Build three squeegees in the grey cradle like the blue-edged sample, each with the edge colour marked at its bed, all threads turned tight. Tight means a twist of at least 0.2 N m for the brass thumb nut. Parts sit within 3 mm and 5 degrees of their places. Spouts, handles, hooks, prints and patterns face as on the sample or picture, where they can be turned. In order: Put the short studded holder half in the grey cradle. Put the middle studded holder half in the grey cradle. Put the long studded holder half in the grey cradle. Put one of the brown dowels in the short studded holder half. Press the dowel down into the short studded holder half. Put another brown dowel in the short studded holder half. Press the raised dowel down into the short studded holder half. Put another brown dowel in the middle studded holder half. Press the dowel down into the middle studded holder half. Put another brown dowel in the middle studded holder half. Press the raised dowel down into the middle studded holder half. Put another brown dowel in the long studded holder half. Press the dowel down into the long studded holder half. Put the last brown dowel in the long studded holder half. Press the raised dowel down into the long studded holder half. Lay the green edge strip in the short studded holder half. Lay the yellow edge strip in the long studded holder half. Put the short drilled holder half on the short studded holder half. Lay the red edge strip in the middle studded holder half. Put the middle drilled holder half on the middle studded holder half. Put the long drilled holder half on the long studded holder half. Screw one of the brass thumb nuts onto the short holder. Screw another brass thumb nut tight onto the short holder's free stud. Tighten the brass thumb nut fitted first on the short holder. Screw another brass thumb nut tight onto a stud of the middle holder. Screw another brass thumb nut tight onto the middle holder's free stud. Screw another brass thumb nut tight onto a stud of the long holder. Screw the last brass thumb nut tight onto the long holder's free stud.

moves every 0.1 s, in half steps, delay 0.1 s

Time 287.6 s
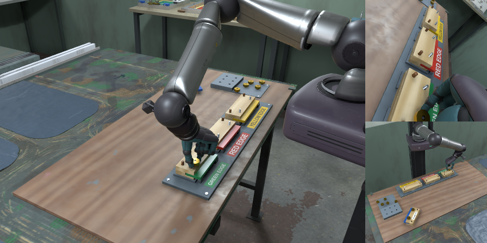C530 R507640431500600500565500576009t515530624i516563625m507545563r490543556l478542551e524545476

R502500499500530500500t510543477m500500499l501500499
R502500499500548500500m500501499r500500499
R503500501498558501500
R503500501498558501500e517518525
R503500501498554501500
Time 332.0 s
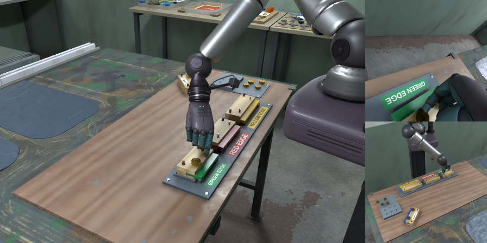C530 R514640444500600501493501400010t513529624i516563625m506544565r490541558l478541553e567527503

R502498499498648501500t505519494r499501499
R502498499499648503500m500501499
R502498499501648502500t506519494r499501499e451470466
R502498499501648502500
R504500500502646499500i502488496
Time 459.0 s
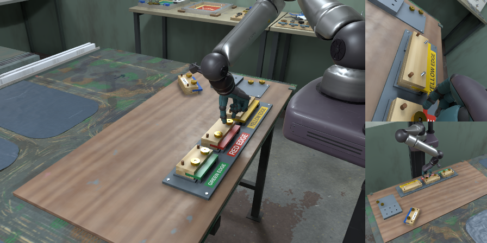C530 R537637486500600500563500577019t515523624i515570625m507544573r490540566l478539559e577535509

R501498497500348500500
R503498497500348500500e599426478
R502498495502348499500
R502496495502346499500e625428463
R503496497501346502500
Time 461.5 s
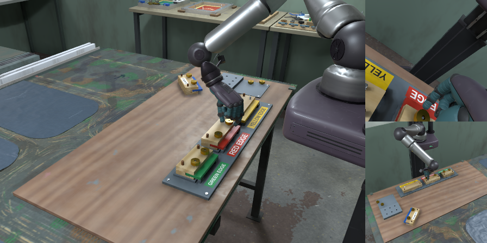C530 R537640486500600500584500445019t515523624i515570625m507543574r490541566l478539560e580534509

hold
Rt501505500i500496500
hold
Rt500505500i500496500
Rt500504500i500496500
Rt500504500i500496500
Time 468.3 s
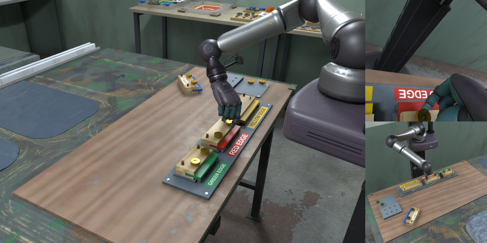C530 R537640486500600500546500411007t512532623i516564625m507545563r490543556l478542551e600553514

R502500499500520500500
R502500499501530502500
R501498497501530502500t516542476
hold
R501500497500492500500
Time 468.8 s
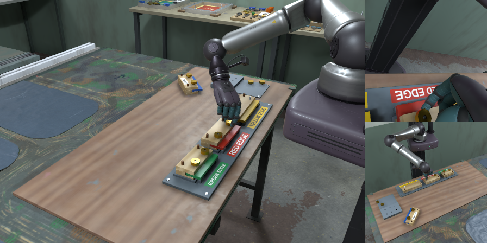C530 R537640486500600500531500405007t511532623i516564625m507545563r490543556l478542551e604553513

hold
hold
Rt517542476i509461478
hold
R502500499500504500500
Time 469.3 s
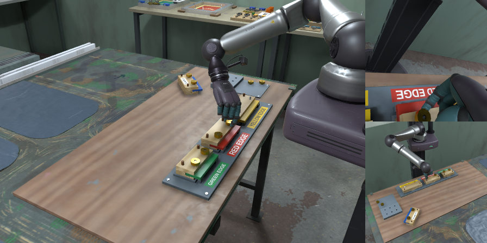C530 R537640486500600500537500407007t513532624i515564625m507545563r490543556l478542551e603553513

R502500499500512500500
R502500499500518500500i509462479
R502500499500518500500
R502500499500514500500
R502500499500512500500
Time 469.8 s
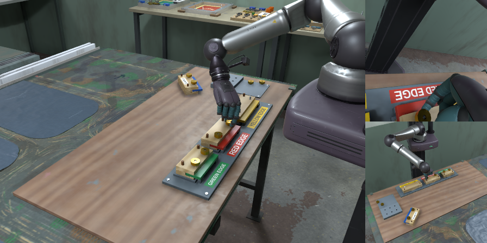C530 R537640486500600500530500405008t514532624i515564625m507545563r490543556l478542551e605553513

R501500497500498500500
hold
hold
hold
hold
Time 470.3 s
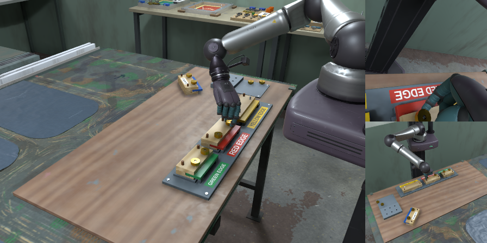C530 R537640486500600500531500405008t514532624i515564625m507545563r490543556l478542551e605552513

R502498499t512530487i505473489
Rt503507498i501493498
R502496499t500499500i500502500
R500492500t500497500i500504500
R502478504t501492500i500506500m500500501r500500501l500500501
R505464513t502492500i500507500m500499505r500498504l500499504
R519456544500494500500t502495500i500505500m500499506r500499503l500499503
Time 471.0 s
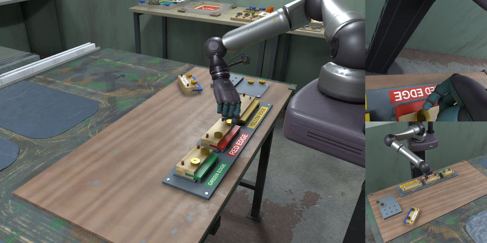C530 R537638486500600500531500405017t513525624i515569625m507545563r490543557l478541551e605552513

R532456577500484500500t501499500i500500501m499500506r500498506l501498505
R545468607500464500500i500498500m499500506l501500503
R552482624500444500500m500500505r500500504l500500503e496492500
R553492632500428500500m500500502r500500502l500500502
R554498634500418500500m500500502r500500502
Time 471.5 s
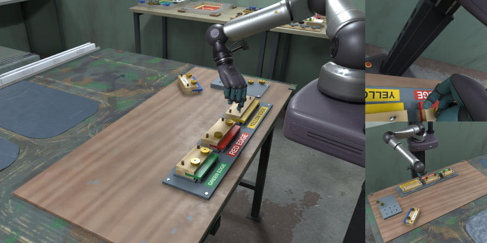C530 R544632504500600500549500413020t515523624i515571625m506544573r490541564l478540557e607547512

R555498635502414499500r500500502l501500501e461466499
R555498635502412499500r500500502l501500501e464462498
R555496637502412499500
R555498637502412499500
R555498637502412499500l500499501
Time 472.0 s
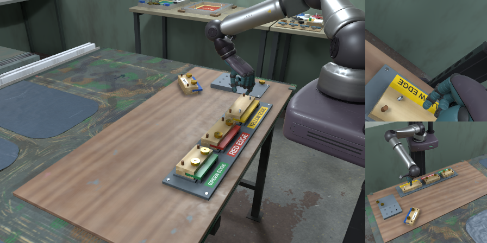C530 R554632532499600499589501455019t515523624i515571625m506543574r490540566l479540559e602543512

R555498635504410498500
R555498635504410498500
R555498637504410498500
R555498637502412499500
R557498636502412499500
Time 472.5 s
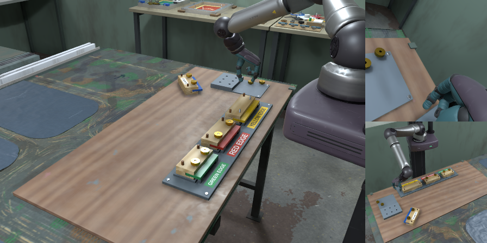C530 R564632559499600500599501513019t515523624i515571625m506543574r490540566l478539560e603539511

R555500637502418499500e539506495
R556502633504426498500e537522500
R548520621502446499500e519540505
R543538601502464499500
R528550571
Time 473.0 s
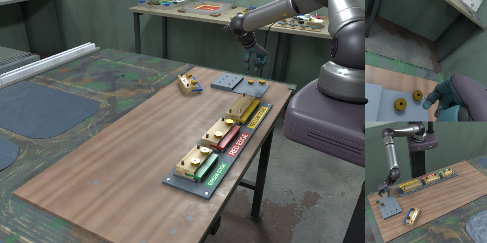C530 R575633586500600499581501558019t515523624i515571625m506543574r490540566l478539560e610541511

R515550541
R505536517
R502520504
hold
hold
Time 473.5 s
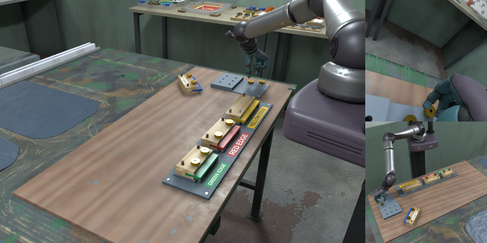C530 R577641593500600499578501563019t515523624i515571625m506543574r490540566l478539560e608549512

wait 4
R498498496
hold
hold
R497506497502506499500
R493518499502512499500
R493530499500514500500
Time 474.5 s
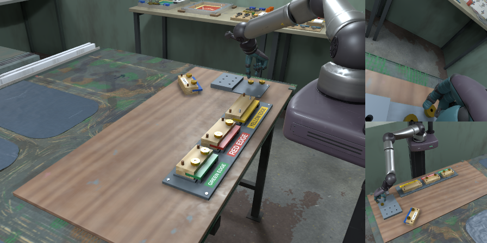C530 R577641593500600500578500562019t515523624i515571625m506543574r490540566l478539560e608550513

R493536499500514500500
R497532499500510500500
R498526496
R499516498
hold
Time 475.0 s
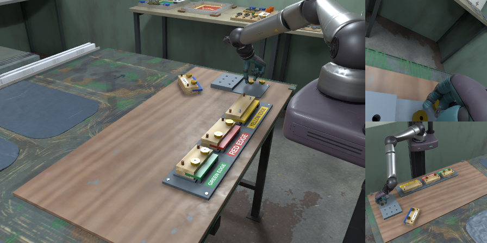C530 R576648593500600500583500556019t515523624i515571625m506543574r490540566l478539560e603555514

hold
hold
hold
Rt500504500i499496500
hold
Ri500496500
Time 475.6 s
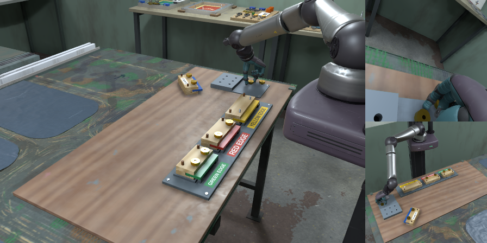C530 R576649593500600500583500556017t515524624i515569625m506543574r490540566l478539560e603556514

Rt500503500i500495500
Rt500503500
Rt500503500i500495500
Rt500501500i500497500
Rt501508498i502491497m500500498r500500498l501501498
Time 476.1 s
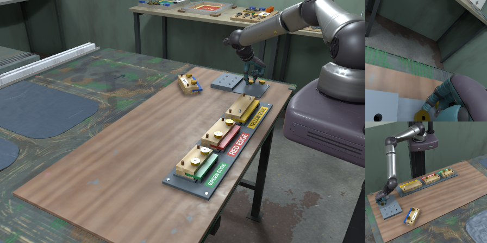C530 R576649593500600500583500556012t515527624i515565626m506543574r490540566l478539560e603556514

Rt501515496i502486495m500500497r500500497
Rt502517495i503485495m500500497l501500497
R501486497t501517495i502485495m500500497r500500497l501500497
R501468497m500500497r500500497
R499438492m500500497r500500497l500500498
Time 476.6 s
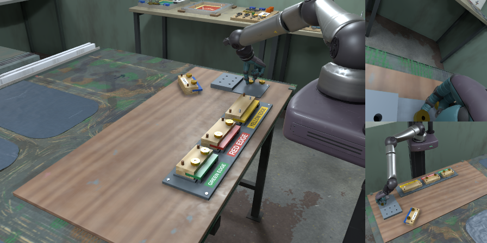C530 R576648593500600500583500556009t515529624i515563625m506544570r490540563l479539556e603556514

R495408483m500500497r500500497l500500498
R487400460500486500500
R475414426500462500500m500500497r500501497l500501498e564402471
R467444395500430500500e587402459
R459470372500400500500m500500497r500501498l500501498e599406447
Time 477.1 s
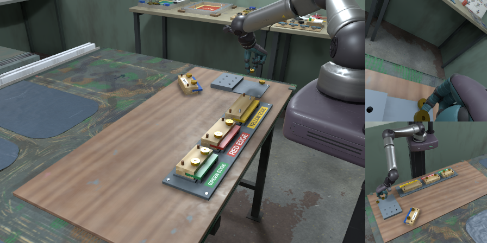C530 R574633587500600500577500564010t515529624i515563625m507544566r490541559l479540553e609543511

R457486362500380500500e603418440
R454496354500368500500m500501498r500501498l500501499e599432437
R452498353498364501500e594444435
R452500353498362501500e582452437
R452500353498362501500r499502499e564454441
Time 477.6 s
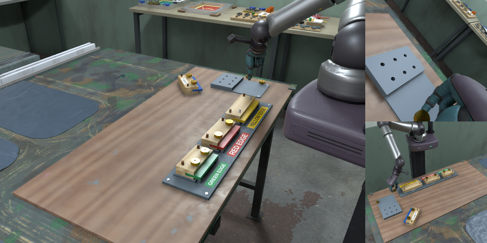C530 R566630560500600500504500600010t515529624i515563625m507545563r490542556l478541551e628527500

R452500355500362500500
R455500367500362500500
R463500390501364502500
R469498415499362503500
R477496436499360503500
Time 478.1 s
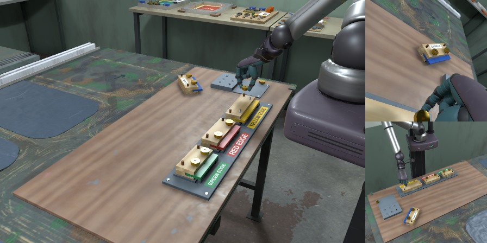C530 R557631534501600501421500562010t515529624i515563625m507545563r489543556l478542551e632514491

R485494448498358501500
R490494454498356501500
R494498459499354498500
R495500463499354498500
R495500467499354498500
